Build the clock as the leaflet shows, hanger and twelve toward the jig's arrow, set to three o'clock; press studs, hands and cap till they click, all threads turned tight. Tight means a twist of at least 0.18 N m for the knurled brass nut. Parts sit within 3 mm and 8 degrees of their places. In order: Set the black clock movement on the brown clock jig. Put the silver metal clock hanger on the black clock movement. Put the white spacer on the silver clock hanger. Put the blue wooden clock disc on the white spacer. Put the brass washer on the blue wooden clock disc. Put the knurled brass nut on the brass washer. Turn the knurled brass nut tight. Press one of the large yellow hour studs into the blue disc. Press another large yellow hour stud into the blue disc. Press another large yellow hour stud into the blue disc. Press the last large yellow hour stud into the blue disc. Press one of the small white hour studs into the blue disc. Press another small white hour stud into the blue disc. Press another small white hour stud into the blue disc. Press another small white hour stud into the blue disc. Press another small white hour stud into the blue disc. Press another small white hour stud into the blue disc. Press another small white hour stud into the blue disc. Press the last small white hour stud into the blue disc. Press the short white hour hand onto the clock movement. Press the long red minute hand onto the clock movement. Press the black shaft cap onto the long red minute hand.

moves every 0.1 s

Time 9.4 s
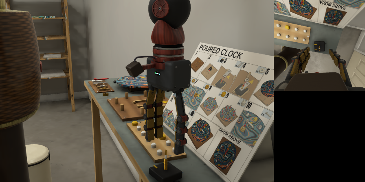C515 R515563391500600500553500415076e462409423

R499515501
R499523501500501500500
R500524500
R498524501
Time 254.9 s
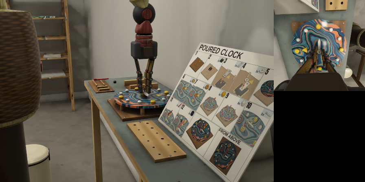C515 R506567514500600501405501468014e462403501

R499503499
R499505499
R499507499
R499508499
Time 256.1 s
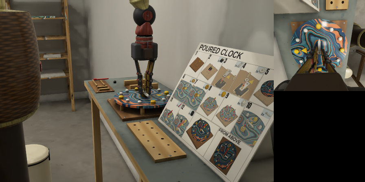C515 R506568514500600500405500468014e463405501

hold
hold
hold
R499498499
R499497499
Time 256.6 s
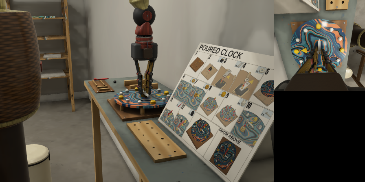C515 R506568514500600501405501468014e463404501

hold
hold
hold
R499498499
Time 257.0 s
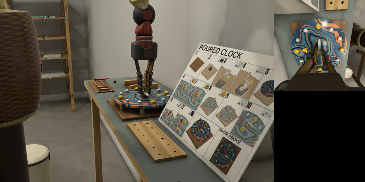C515 R506568514500600501405501468014e462404501

hold
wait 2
R499499499500500500510
R499499499500500500508
hold
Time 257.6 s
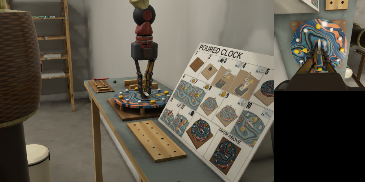C515 R506568514500600501405500468014e462404501

hold
hold
hold
hold
R499497499
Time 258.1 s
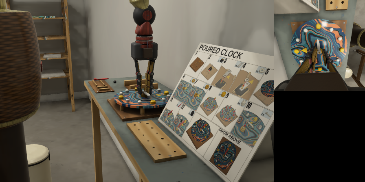C515 R506568514500600501405500468022e462404501

R499495499500500499478
R500495499
R499497499500500500500
hold
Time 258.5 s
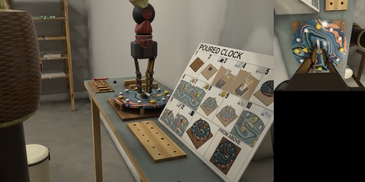C515 R506567514501600500405501468021e462403501

hold
hold
hold
hold
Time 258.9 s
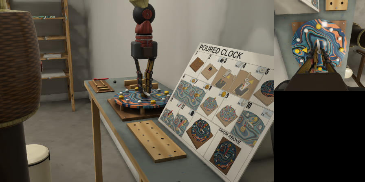C515 R506567514501600500405501468014e462403501

hold
R500496499
R500494499
hold
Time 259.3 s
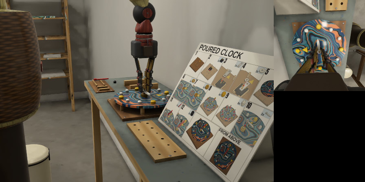C515 R506566514501600500405501468014e462402501

R499497499
hold
hold
R499499499500502500500
R499499499500507500500
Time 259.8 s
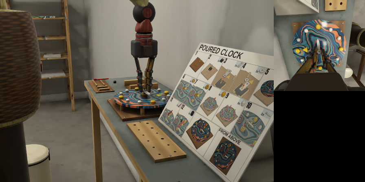C515 R506566514501600500405501470014e462402501

R499500499500508500500
R499502499
R499503499
R499503499
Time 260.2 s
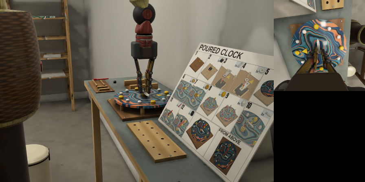C515 R506567514501600500403501476014e462403501

R500503499
R499505499
R499506499
hold
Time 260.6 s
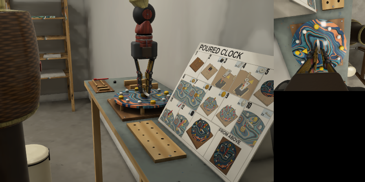C515 R506567514501600500403501476014e462404501

hold
R500506499
R500507499
hold
